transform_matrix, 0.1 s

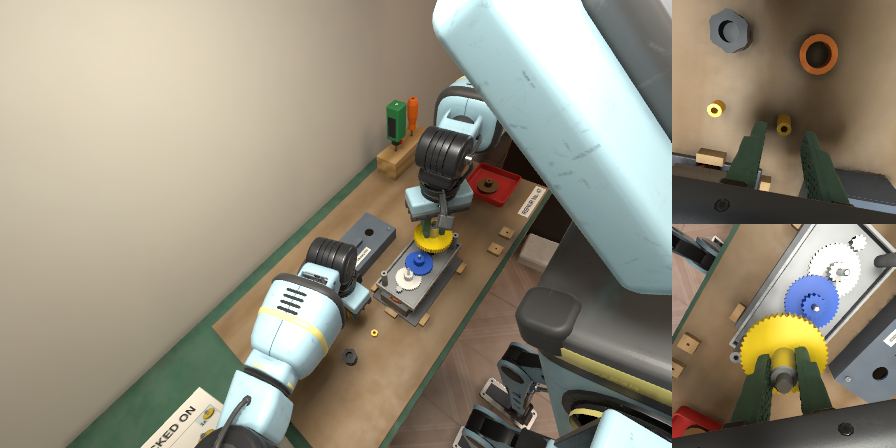R 380 -47 161, -1 1 -100, 65 76 0, 21. L 452 173 60, 1 0 -100, 100 -1 1, 32. Base. Camera 210 320 706, 51 -37 -78, -74 -65 -17
right matrix: -0.761 0.649 -0.006 0.380 0.648 0.761 0.007 -0.047 0.009 0.001 -1.000 0.161; gripper: 0.021
left matrix: 0.006 1.000 0.006 0.452 1.000 -0.006 0.001 0.173 0.001 0.006 -1.000 0.060; gripper: 0.032
base: 0.000 0.000 0.000

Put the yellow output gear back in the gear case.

right matrix: -0.761 0.649 -0.006 0.380 0.649 0.761 0.007 -0.047 0.009 0.001 -1.000 0.159; gripper: 0.000
left matrix: 0.005 1.000 0.004 0.452 1.000 -0.005 0.001 0.173 0.001 0.004 -1.000 0.059
